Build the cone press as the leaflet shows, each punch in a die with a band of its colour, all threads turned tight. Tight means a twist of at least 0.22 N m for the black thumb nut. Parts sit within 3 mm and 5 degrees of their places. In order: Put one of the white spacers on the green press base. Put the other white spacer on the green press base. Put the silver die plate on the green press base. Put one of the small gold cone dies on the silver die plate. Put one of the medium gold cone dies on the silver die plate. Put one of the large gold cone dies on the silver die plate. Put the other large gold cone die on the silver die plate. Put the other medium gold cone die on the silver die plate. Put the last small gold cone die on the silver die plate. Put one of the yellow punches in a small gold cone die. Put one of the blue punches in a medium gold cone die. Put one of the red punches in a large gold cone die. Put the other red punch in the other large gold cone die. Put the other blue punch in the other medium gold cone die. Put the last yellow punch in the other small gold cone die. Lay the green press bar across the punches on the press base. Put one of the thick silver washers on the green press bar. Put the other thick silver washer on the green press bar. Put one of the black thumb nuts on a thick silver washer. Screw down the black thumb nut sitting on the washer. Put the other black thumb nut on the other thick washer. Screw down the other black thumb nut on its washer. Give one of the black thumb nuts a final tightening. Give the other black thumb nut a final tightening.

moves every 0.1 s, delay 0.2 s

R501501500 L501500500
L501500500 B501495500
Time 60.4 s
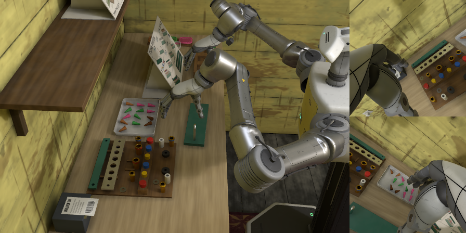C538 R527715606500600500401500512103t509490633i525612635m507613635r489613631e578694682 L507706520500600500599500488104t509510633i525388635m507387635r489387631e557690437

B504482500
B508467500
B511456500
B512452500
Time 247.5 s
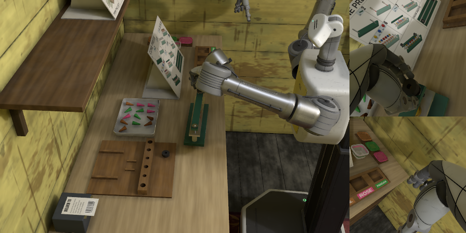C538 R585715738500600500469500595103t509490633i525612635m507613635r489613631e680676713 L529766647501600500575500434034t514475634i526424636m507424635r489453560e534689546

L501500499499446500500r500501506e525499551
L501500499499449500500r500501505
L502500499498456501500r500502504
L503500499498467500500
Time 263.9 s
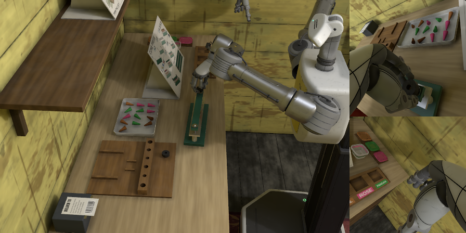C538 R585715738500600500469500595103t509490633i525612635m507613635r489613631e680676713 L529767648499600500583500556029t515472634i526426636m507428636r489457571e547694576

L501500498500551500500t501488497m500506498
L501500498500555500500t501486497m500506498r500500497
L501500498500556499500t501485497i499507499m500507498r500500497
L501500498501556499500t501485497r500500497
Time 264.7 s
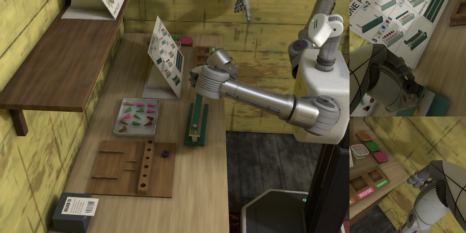C538 R585715738500600500469500595103t509490633i525612635m507613635r489613631e680676713 L529767648499600499568500426025t515470634i526429636m507428635r490457565e533694545

L500500498500540499500t501487497r500499498
L499500498500536500500t501487497
L500500499500535500500t501487497r500498499
L500500499500534499500t501487497
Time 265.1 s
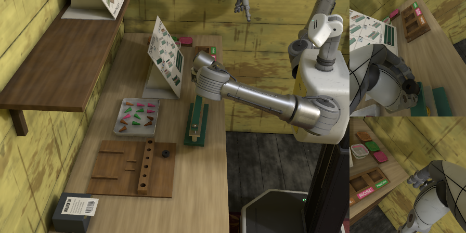C538 R585715738500600500469500595103t509490633i525612635m507613635r489613631e681676713 L529767648499600499508499400025t515470634i526429635m507428635r489455561e532690538

L500500498501522498500t501486496
L501500498500509499500t501486496
L501500499t501487497
Lt500487497
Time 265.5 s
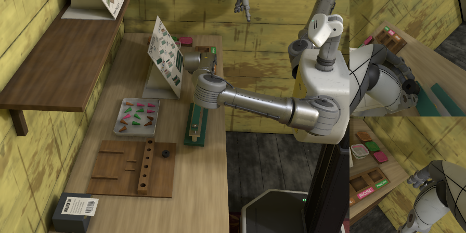C538 R585715738500600500469500595103t509490633i525612635m507613635r489613631e680676713 L529767648500600501470501405025t515470634i526429635m507428635r489454561e531699539

Lt500490498i499506499m500506498
L500500498500500499500t500496499i500502499m500502499
L501500498500501500500t500500499i500499500m500499500
hold
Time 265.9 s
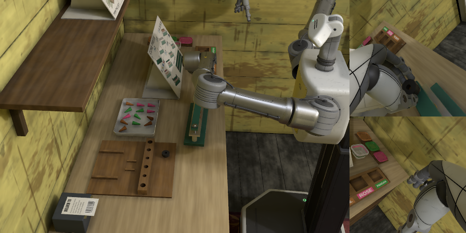C538 R585715738500600500469500595103t509490633i525612635m507613635r489613631e680676713 L529767648500600500469500405026t515471634i526429636m507428636r489454561e531699539

L501500499500497500500t500501500i500499500m500499500
L501501499500484500500t500501500i500499500m500499500
L501500499500471500500t500503500i500497500m500497500e510458503
L502500499500466500500i500496500m500496500e510463504
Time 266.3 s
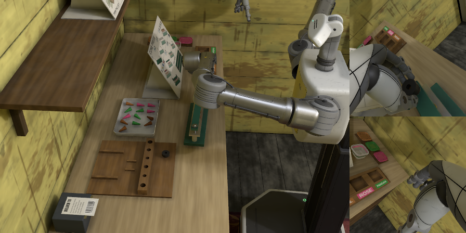C538 R585715738500600500469500595103t509490633i525612635m507613635r489613631e680676713 L529767648500600500473500404029t515472634i526427636m507426636r489454561e531699539

L503500499500466500500e501494498
L502501499501466501500m500499500r500501502e493522494
L500501499501458501500r500502505
L501501500501449500500t500500501i499500500r500501506
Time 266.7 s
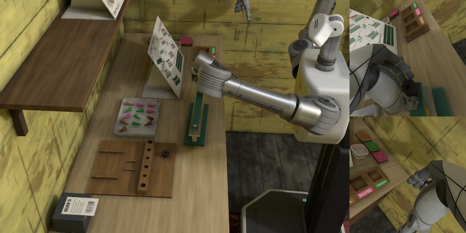C538 R585715738500600500469500595103t509490633i525612635m507613635r489613631e680676713 L529767648500600499520499402036t514475633i526423636m507422636r489454561e533688539

L503500502501445501500r500501506e507502532
L503500502501443501500r500501506
L502500500500443501500e520488551
L501500499499442501500e525487555
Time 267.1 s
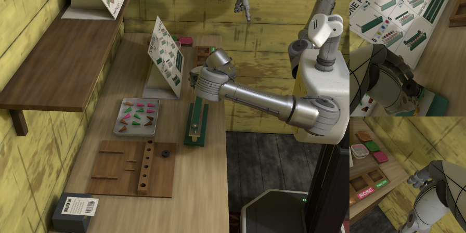C538 R585715738500600500469500595103t509490633i525612635m507613635r489613631e680676713 L529767648500600501586500450036t514475634i525423636m507423636r490456568e534695549

L501500499499443501500
L502501499499443500500e527505552
L502501499499449500500
L502500499498457500500e519520534
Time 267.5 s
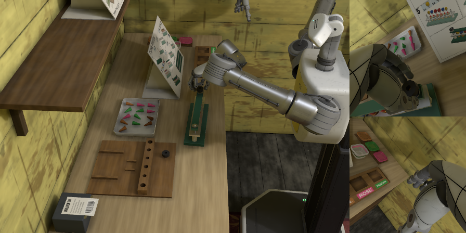C538 R585715738500600500469500595103t509490633i525612635m507613635r489613631e680676713 L529767648500600502598500520036t514475634i525423636m507423636r490456571e541693564

L503501498498472500500
Le505513510
hold
L502500498500500500500
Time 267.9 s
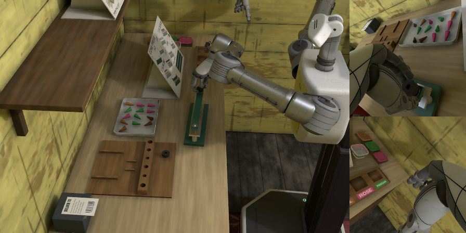C538 R585715738500600500469500595103t509490633i525612635m507613635r489613631e680676713 L529767648499600500574501567036t514475634i525423636m507423636r490456571e547699578

hold
Lt500499500i500501500m500502500
L501501499500501499500t501495500i500505500m500505500
L500502498500502499500i500505500m500506500e502494501
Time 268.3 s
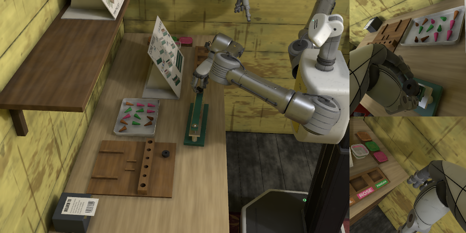C538 R585715738500600500469500595103t509490633i525612635m507613635r489613631e680676713 L529767648499600500574501567036t514475634i525423636m507423636r490456571e547700578

L500501498500503499500t501495500i500506500m500501500e503489500
L501500499500504500500t500499500i500501500m500502500e503489500
L501501499500513500500t500494498i500503499m500504498e496495492
L501501499501526500500t501489497i499506498m500507498r500500497
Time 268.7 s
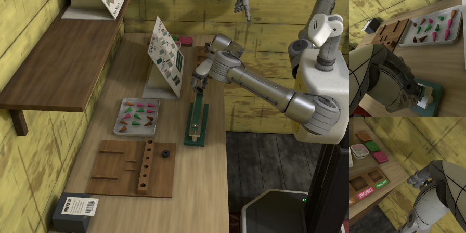C538 R585715738500600500469500595103t509490633i525612635m507613635r489613631e680676713 L529767648500600500576500565029t515471635i526427636m507426636r490456571e548698578

L501501498501540500500t501488497i499507498m500507497
L501500498501550500500t501488497r500500497
L501500498500554500500t501486496i499506498m499507497r500500497
L501500498500555500500t501486497r500500497e479497453
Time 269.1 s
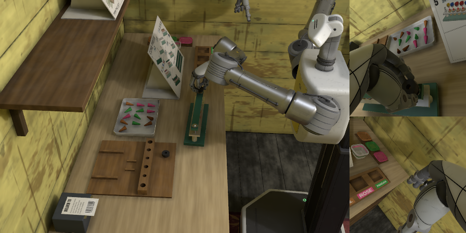C538 R585715738500600500469500595103t509490633i525612635m507613635r489613631e680676713 L529767648500600500597500526026t515470634i525428635m507427635r490456568e543695570

L501500498501556499500t501486497r500500497
L501500498501556499500t501487497r500499497e484503453
L500500498501555499500t500487497i499507499m500508498r500499497
L500500498501555499500t500488497r500499497e493497468
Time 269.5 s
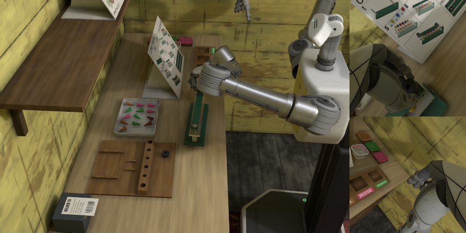C538 R585715738500600500469500595103t509490633i525612635m507613635r489613631e680676713 L529767648500600499580499439025t515469634i525428635m506427635r490456564e533695546

L500500498501551499500t500488497
L500501499501543499500t500488496r499499498
L500501499501538499500t500488496
L500500499501536499500t500487496r500499499
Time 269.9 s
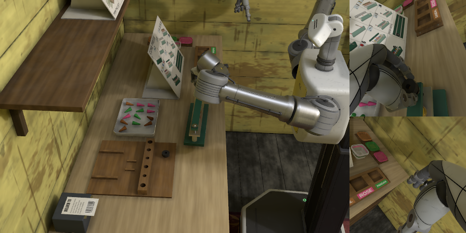C538 R585715738500600500469500595103t509490633i525612635m507613635r489613631e681676713 L529767647500600499526499403025t515469634i525428635m506427636r489455561e532693538

L500500499501536500500t500487496
L501500499501526500500t500487496r500499500
L501500499500512499500t500486496
Lt500487497i500505499m501506498
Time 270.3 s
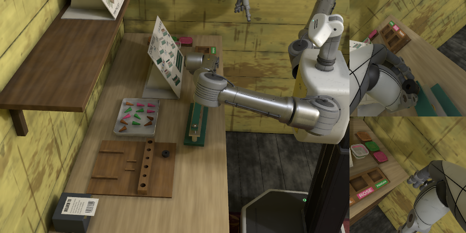C538 R585715738500600500469500595103t509490633i525612635m507613635r489613631e680676713 L529767648500600500475500403025t515470634i525429635m506428635r489454560e531697538

Lt499491498i500504499m501505498
Lt499491498
Lt499490498
Lt499493498i499502499m500503499
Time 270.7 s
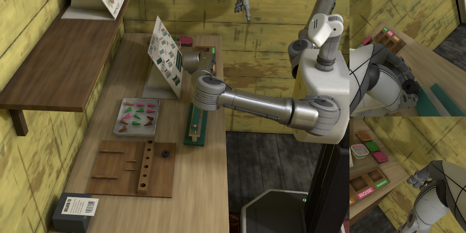C538 R585715738500600500469500595103t509490633i525612635m507613635r489613631e681676713 L529767648501600500469500405026t515470634i526429635m507428635r489453560e530701539

L501500499500501501500t500498500i500501500m500501500
Lt500501500i500499500m500499500
hold
L501500499500495500500t500501500i500499500m500499500
L500501499500482500500i500499500m500499500
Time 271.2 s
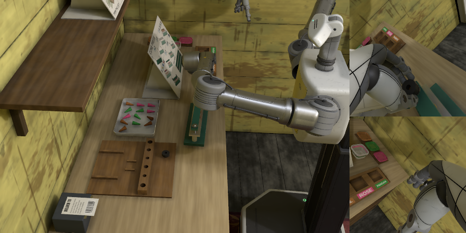C538 R585715738500600500469500595103t509490633i525612635m507613635r489613631e681676713 L529767648500600500469500405028t515472634i526428635m507427636r489453560e530701539

L500500499500470500500t500503500i500496500m500497500
L502500498500465500500m500497500e507470500
L504501498500465500500i500497500e499501496
L503502499501463500500r500502505e494523496
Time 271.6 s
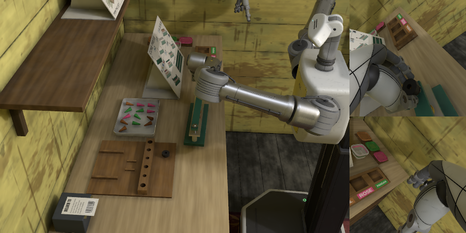C538 R585715738500600500469500595103t509490633i525612635m507613635r489613631e680676713 L529767648501600499505499400034t514474634i526424635m507424635r489453560e533690539

L500501500501455501500r500501505
L501500501500447501500r500501506
L502499501500444501500r500501506
L503500501500443501500e515492546
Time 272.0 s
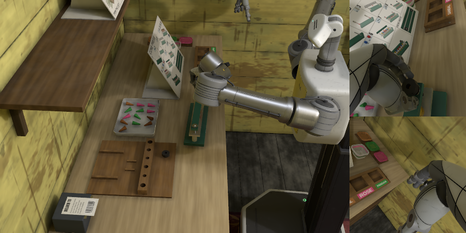C538 R585715738500600500469500595103t509490633i525612635m507613635r489613631e680676713 L529767648501600500564499423036t514475634i526423635m507423636r489455565e531697541

L502501500500443501500r500502504e521486552
L501501499499443501500
L501500499498442500500e526499553
L501500499498444500500
